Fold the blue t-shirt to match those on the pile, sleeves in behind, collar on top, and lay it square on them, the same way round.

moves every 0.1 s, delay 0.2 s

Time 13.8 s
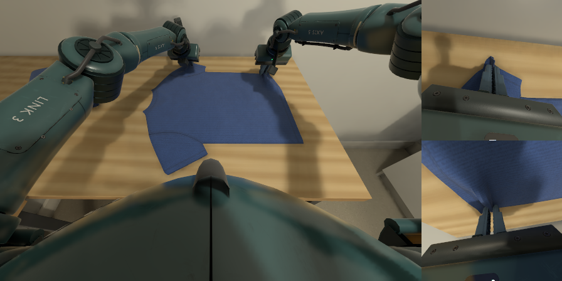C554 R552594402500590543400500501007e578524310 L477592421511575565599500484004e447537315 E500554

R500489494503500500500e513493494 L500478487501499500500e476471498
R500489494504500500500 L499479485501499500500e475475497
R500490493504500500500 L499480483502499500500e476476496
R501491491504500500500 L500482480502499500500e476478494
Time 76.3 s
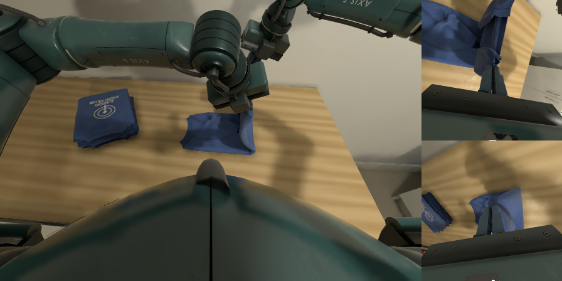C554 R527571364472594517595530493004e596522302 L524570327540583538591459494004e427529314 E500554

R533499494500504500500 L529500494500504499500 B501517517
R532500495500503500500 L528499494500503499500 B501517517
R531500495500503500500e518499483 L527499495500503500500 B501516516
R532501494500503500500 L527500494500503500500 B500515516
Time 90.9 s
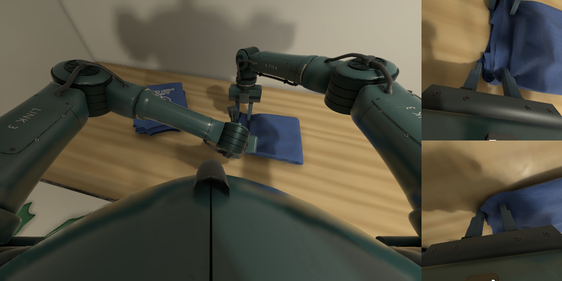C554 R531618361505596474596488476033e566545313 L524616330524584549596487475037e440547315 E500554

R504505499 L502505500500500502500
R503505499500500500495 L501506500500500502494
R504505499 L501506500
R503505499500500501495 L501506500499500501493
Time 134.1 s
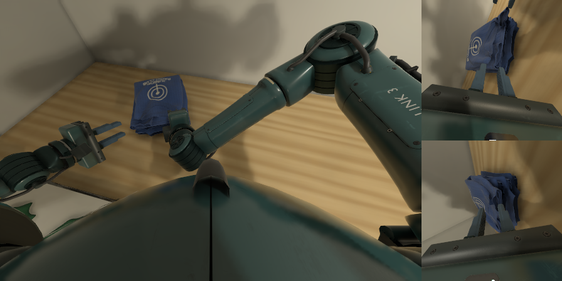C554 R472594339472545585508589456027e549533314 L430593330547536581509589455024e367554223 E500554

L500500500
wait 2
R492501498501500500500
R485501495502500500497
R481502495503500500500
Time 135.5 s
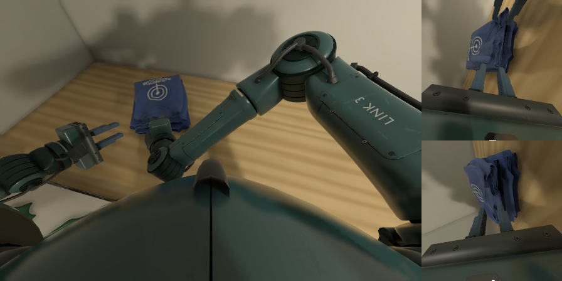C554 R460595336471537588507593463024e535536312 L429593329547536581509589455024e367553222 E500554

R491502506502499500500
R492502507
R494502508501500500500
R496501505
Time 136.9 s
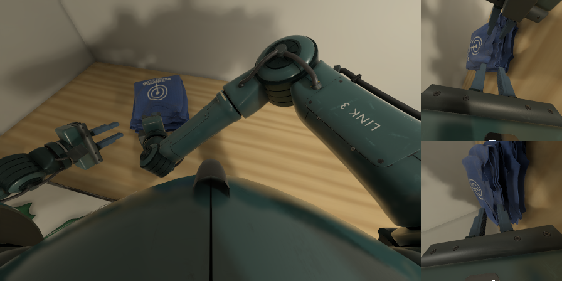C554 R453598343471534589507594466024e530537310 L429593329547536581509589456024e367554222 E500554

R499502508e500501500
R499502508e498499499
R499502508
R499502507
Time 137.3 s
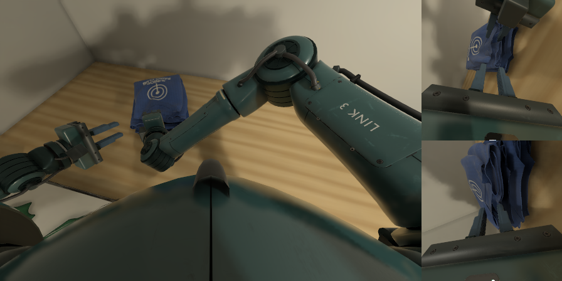C554 R453598346471534589507594466023e529537310 L429593329547536581509589455024e367554222 E500554

R499502508
R498501510
R498501510
R499502506
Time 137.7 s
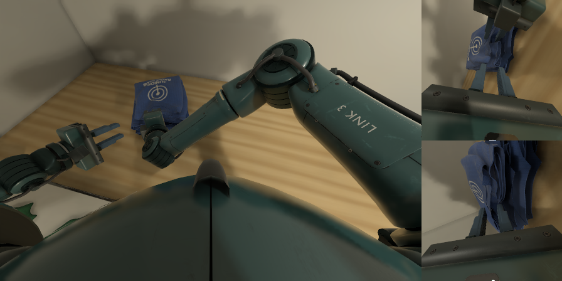C554 R452599349471534589507594467023e529538310 L429594329547536581509589456024e367554222 E500554

hold
R500501501
hold
hold
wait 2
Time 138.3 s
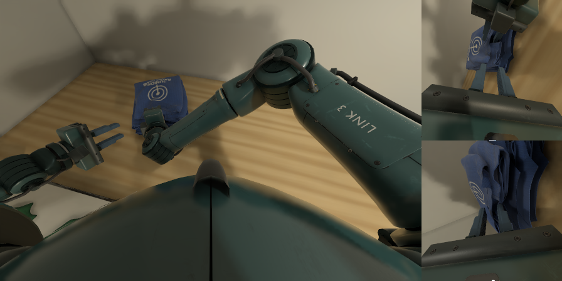C554 R452599351471534589507594466023e529538310 L429594329547536581509589456024e367554222 E500554

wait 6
R500502502500500500477
R500502503
hold
R499499501
hold
hold
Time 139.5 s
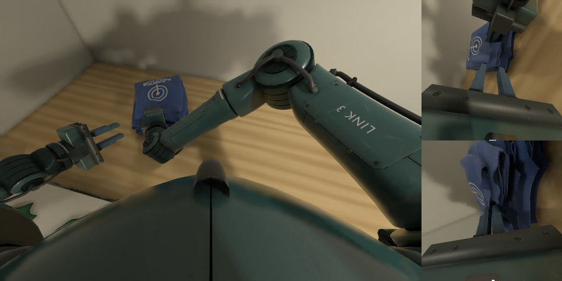C554 R452600352471534589507594466003e529538310 L429594329547536581509589455024e367554222 E500554

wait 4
R501500498
R501500497
R501499496
R501499496
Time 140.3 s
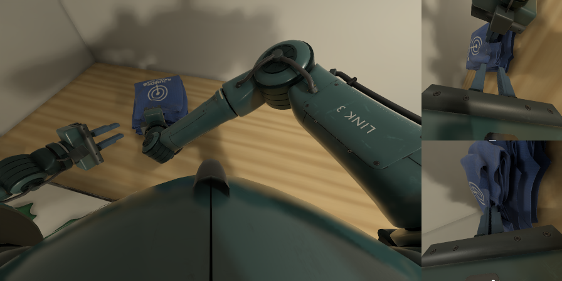C554 R452600352471534589507594466002e529538310 L429594329547536581509589456024e367554222 E500554

R501499496
R501500497
R501500497
R501500496
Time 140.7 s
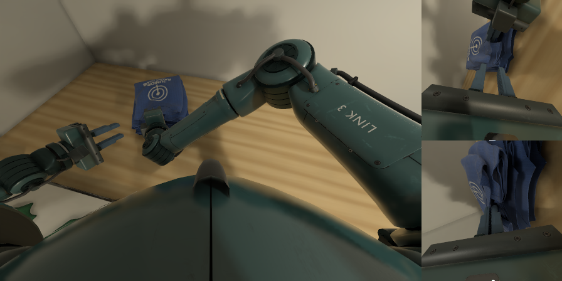C554 R452599350471534589507594467002e529538310 L429594329547536581509589456024e367554222 E500554

hold
hold
hold
hold
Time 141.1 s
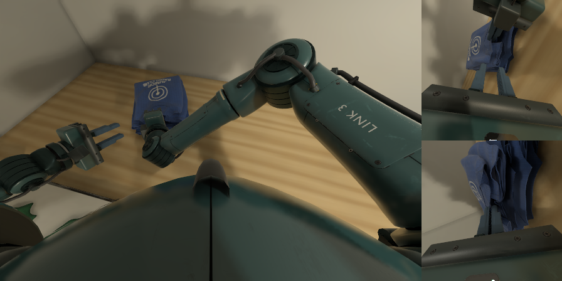C554 R452599349471534589507594467002e529538310 L429594329547536581509589456024e367554222 E500554

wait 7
R500500498
R500500497
R501500496
R501500495
R501500495
R501500496
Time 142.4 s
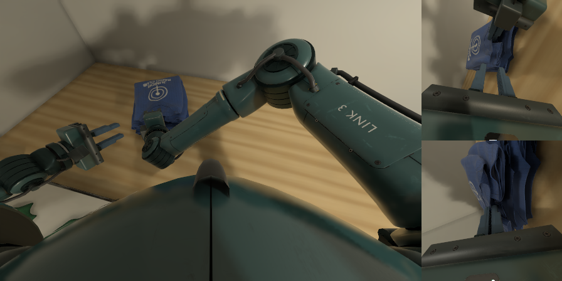C554 R452599348471534589507594467002e529538310 L429594329547536581509589456024e367554222 E500554

R501500496
R501501496
R501501495
R500501495
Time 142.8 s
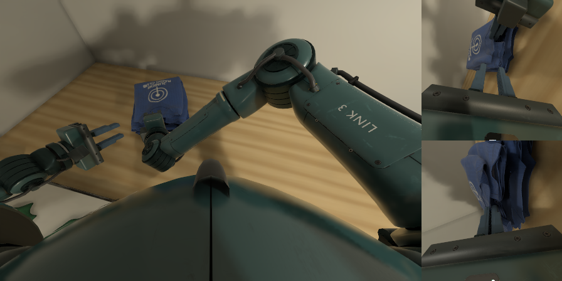C554 R453599346471534589507594467002e529538310 L429594329547536581509589456024e367554222 E500554

R500500497
hold
hold
hold
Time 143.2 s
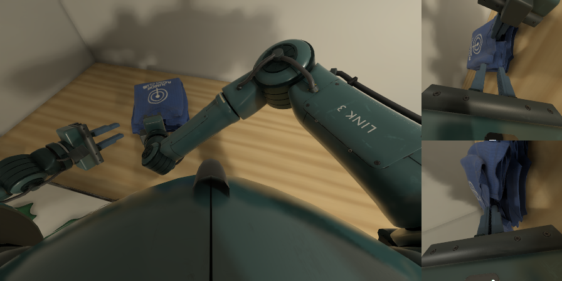C554 R453600344471534589507594467002e529538310 L429594329547536581509589456024e367554222 E500554

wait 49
R500500500500500500510
R500500500500500500508
R500499500
hold
R500499500500500500510
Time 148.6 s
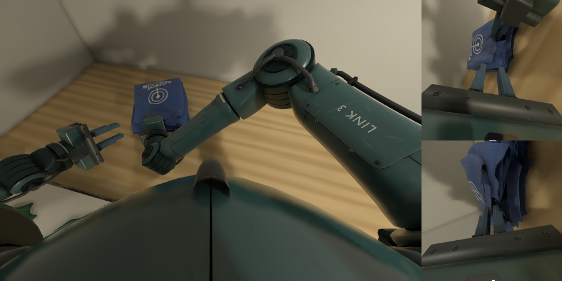C554 R453600344471534589507594467010e529538310 L429594329547536581509589456024e367554222 E500554

hold
hold
hold
hold
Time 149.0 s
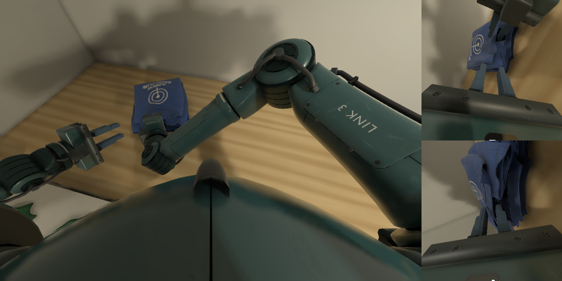C554 R453599344471534589507594467020e529538310 L429594329547536581509589456024e367554222 E500554

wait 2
R501500499
R501500498
R501499496
R501499494
R502498492
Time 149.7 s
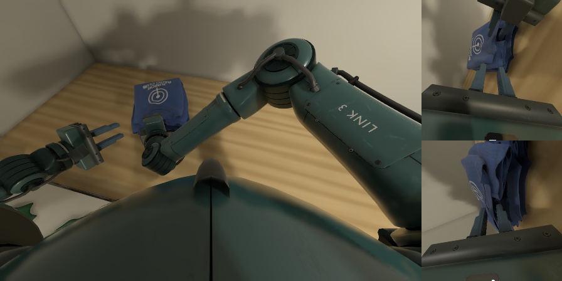C554 R453599344471534589507594467020e529538310 L429594329547536581509589456024e367554222 E500554

R503498490
R503497488
R503498486
R504497485
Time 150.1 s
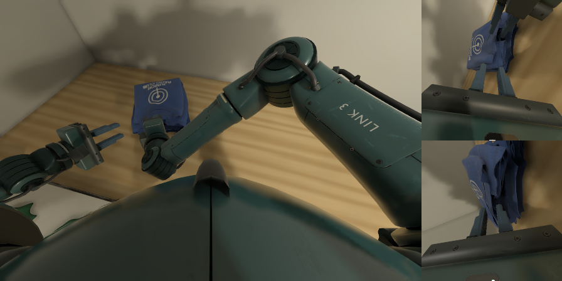C554 R454598340471534589507594466020e529537310 L429594329547536581509589456024e367554222 E500554

R504497484
R503497489
hold
hold
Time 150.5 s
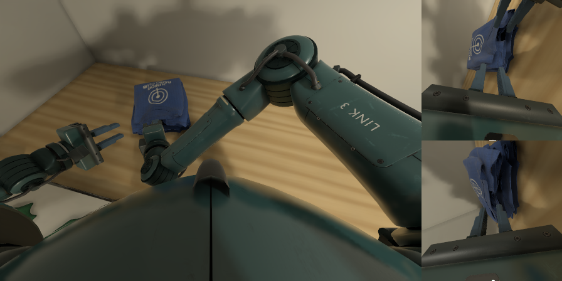C554 R456597334471534589507594467020e529536310 L429594329547536581509589456024e367554222 E500554

hold
hold
R506498498500500501505 L500496501497497497504e501505498
R511496497500500501510e507493502 L500491502493494494507e503510497
R515494498500500500500 L500489502492493493500e504511497
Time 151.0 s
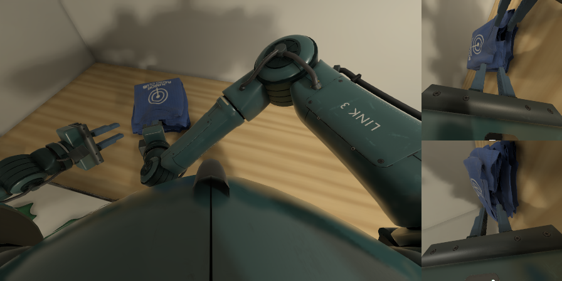C554 R456597334471534589507594467020e529536310 L429594329547536581509589455025e367554222 E500554

R515494498500500499506 L500490502492493493500e503509499
R515495499 L500491504492493492500e503510502
R514495499500500500505 L501491505492492492504e502511504
R514495500 L501492505492492493500e501510506
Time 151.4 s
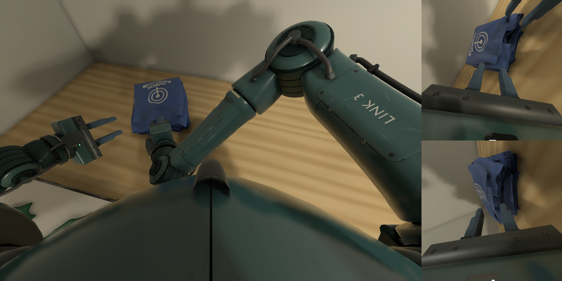C554 R462594333471534589507594466035e533532311 L429589330543541581523582447031e369557221 E500554

R515495500500500500504 L500494505492492493504e501508509
R515495500499500500500 L501494506491491492500e501509512
R515495500498500500503 L502494508490489490504
R516494501 L503494511489487490500
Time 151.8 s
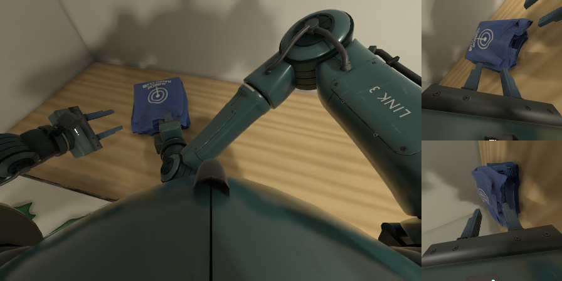C554 R468592332471534589507594466044e538530312 L430586332538546580538572441039e369561223 E500554

R516494502498500500504 L503495513489486490504
R516495503498500499500 L504494514490486490500
R516494504498501499504 L505495516491487490504
R516495504498501499500 L505495518491487490500
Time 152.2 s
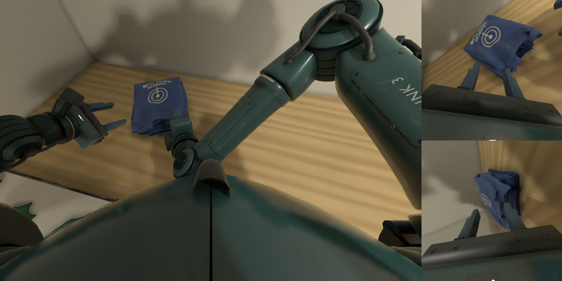C554 R475589333471537588507593464051e545526313 L431583337530553579558556441047e370565232 E500554

R516494504498500500503 L506496519491486490503
R517494505498500500500 L507496519491485491500
R517494506498500500504 L507497520491485491504
R517495507498500499500e520487498 L506497520492485491500
